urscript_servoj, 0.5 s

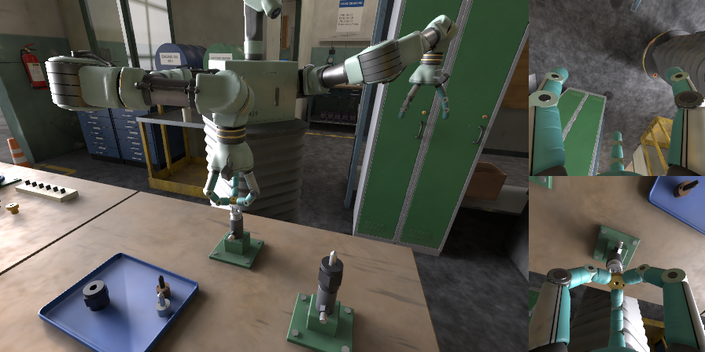R joints 101 53 -100 121 -118 104 2, 420 -247 146, 0 -1 -100, -84 -54 0, 20, tips 0 -18 132, 15 9 132, -16 9 131. L joints 102 -9 72 107 24 133 119, 374 452 289, 0 0 -100, 0 -100 0, 142, tips 0 82 147, 71 -41 147, -71 -41 147. Torso joints 378. Base. Camera 893 -427 450, -79 44 -43, 48 88 1
servoj([1.7564, 0.9250, -1.7369, 2.1138, -2.0622, 1.8160, 0.0398]) # right
rq_move(220) # right
set_thumb([0.000, -0.018, 0.132]) # right
set_index([0.015, 0.009, 0.132]) # right
set_middle([-0.016, 0.009, 0.131]) # right
servoj([1.7814, -0.1632, 1.2589, 1.8677, 0.4149, 2.3134, 2.0850]) # left
rq_move(0) # left
set_thumb([0.000, 0.082, 0.147]) # left
set_index([0.071, -0.041, 0.147]) # left
set_middle([-0.071, -0.041, 0.147]) # left
set_torso([0.378])
set_base([0.000, 0.000, 0.0000])

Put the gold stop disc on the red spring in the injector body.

servoj([1.7364, 0.9133, -1.7376, 2.1141, -2.0662, 1.7886, 0.0135]) # right
rq_move(247) # right
set_thumb([0.000, -0.012, 0.128]) # right
set_index([0.007, 0.004, 0.126]) # right
set_middle([-0.008, 0.004, 0.126]) # right
